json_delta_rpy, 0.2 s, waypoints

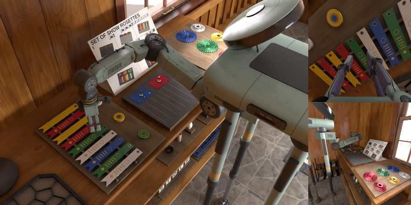R 593 361 102, 0 0 -100, -83 56 0, 38. Base. Camera -161 848 1132, 45 -52 -72, -76 -65 0

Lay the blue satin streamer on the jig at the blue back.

{"arm": {"position": {"x": -28.3, "y": 5.3, "z": 0.0}, "rotation": {"roll": -0.1, "pitch": 0.0, "yaw": 10.3}}}
